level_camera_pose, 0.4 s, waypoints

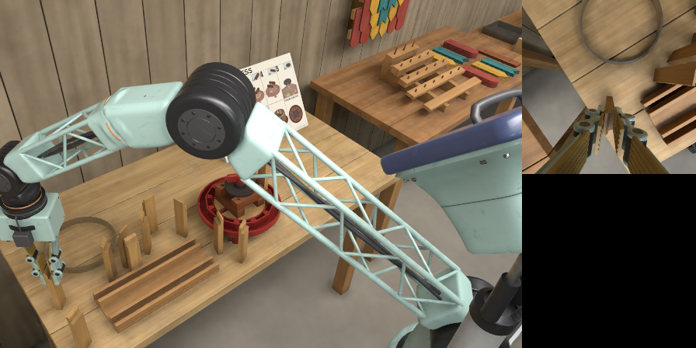R -459 970 730, 0 100 0, 100 0 3, 15. Base. Camera 1096, 4 64 76, 100 -6 0
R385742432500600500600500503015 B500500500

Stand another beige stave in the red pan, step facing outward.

R386735433500600500600500503000
